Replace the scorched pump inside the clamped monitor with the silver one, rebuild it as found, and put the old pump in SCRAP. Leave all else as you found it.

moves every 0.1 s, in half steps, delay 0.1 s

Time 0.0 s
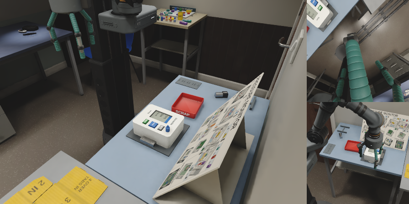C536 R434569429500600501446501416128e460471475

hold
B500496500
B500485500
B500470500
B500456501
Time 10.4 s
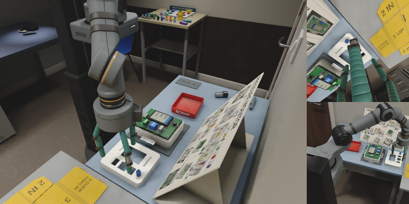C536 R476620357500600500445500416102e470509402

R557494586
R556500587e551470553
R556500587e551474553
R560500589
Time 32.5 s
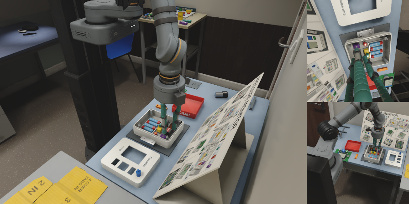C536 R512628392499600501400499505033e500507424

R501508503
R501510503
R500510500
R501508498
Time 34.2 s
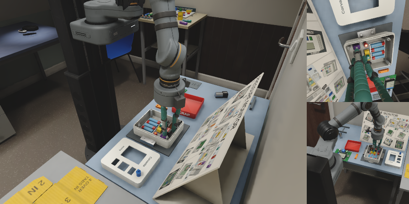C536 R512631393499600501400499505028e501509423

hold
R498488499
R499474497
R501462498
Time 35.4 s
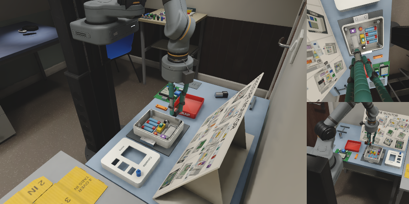C536 R520616406499600500400499505028e504495436

R554500591
R554500588
R551502585
R542514571
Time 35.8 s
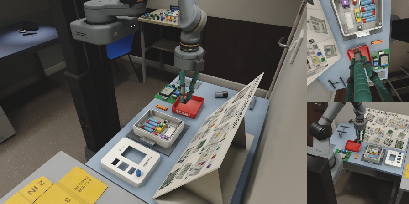C536 R532616425499600500400499505028e513493449

R532528552
R518534530503500499500
R506530510
R502516501
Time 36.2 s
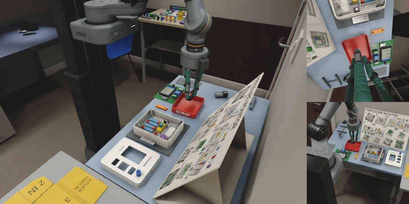C536 R538622435499600501400499505028e520496456

hold
hold
hold
hold
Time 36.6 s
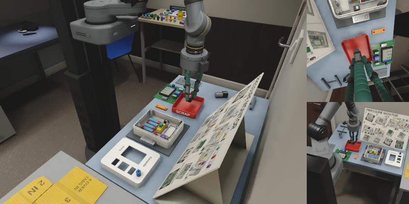C536 R538623435499600501400499505028e520497455

R495510502498500499500
R492522503
R496532503
R500534500
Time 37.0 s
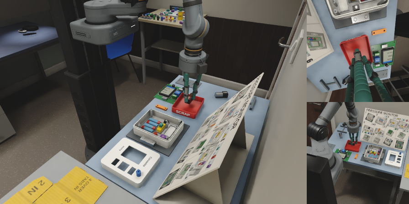C536 R537626435500600500400500505028e520499454

R500528500
R500520500
R500514500
R500512500
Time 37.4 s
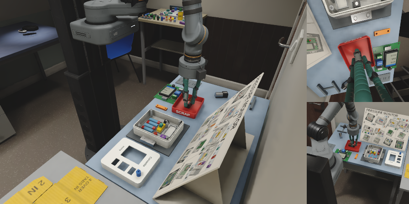C536 R537632435500600500400500505028e522503453

R500508500
R500504500500500500510
R500504500500500500506
hold
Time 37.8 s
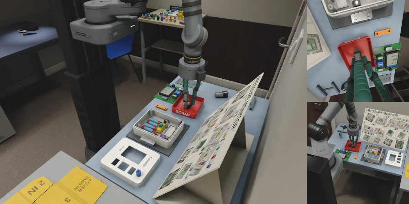C536 R537633435500600500400500505031e523505452

hold
R497498501
hold
R500500500
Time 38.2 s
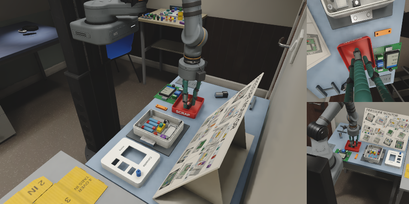C536 R536633435500600500400500505034e523505452

hold
hold
R500486500500500500504
R502468501500498500500
R512450504500488500500
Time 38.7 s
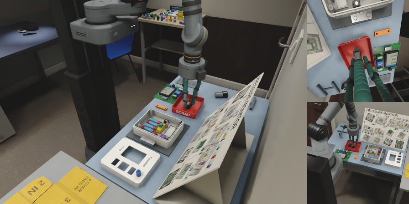C536 R537631435500600500400500505037e522504452

R525444508500474500500
R539458516500456500500
R552478522502442501500
R559494521502436501500
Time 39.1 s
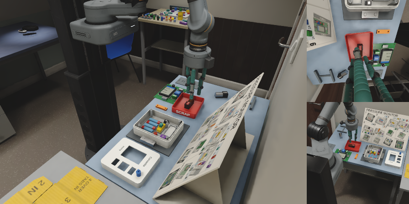C536 R543621438500600500402500480038e522496457

R557500520500434500500
R556500522500434500500
R556500522500436500500
R556500522500436500500
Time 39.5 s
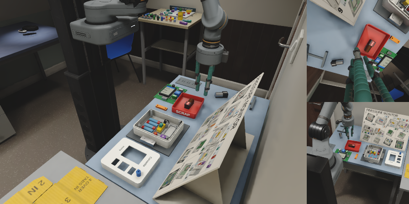C536 R555621443499600500424499435038e529498462

R559500521501434498500
R556500522501436498500
R556500522501436498500
R556500522500434500500
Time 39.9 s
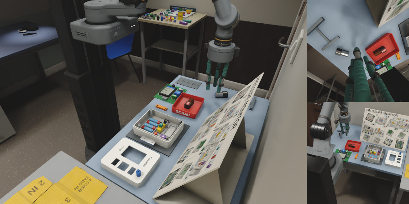C536 R568621447499600500463500407038e535501465

R556500522500434500500
R556502522501436498500
R555502519499438497500
R549504518499444497500
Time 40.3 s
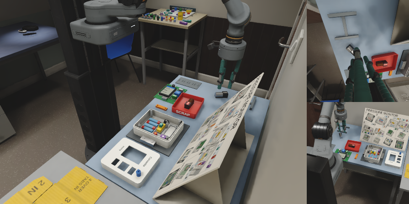C536 R580621452499600500512500401038e540507468

R543508517501452498500
R527518509500468500500
R512524504500484500500
R505516503
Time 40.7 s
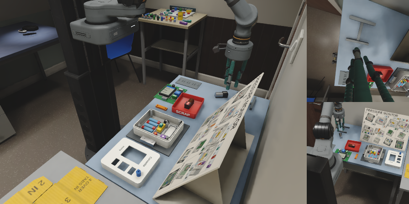C536 R587624455499600500541500409038e544513470

R502504501
hold
hold
R495502504500496500500
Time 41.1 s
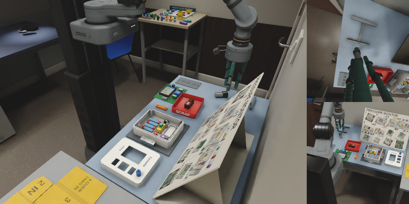C536 R588625455499600500542500409038e545515470

R491506509500494500500
R492516512500494500500
R494526508501494498500
R495532504
